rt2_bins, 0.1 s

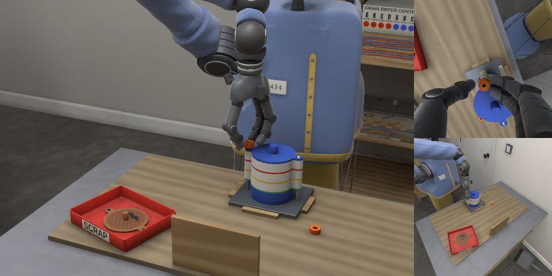R 546 -87 172, 1 0 -100, -74 67 -1, 31, tips 0 -28 176, 15 26 178, -15 26 178. Base. Camera 2094 103 874, -90 -17 -41, -18 98 -1

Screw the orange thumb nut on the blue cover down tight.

0 128 129 128 129 128 165 202 128 128 128 128 128 128 128 128 128 128 128 128
